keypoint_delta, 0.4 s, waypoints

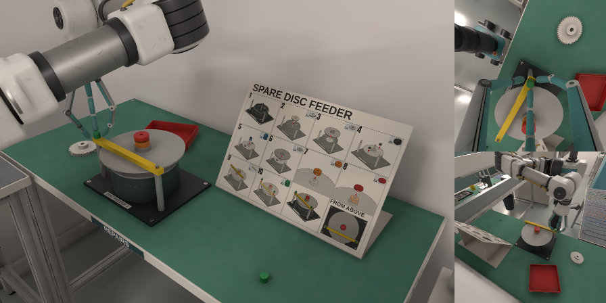R -344 473 902, 0 100 0, 66 0 75, 31, tips 0 -22 200, 19 11 200, -19 11 200. Base. Camera 627, 0 51 86, 100 0 0

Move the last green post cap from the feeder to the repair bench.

R499508500520500523481500478t500512498i488493497m511494497 B500500500
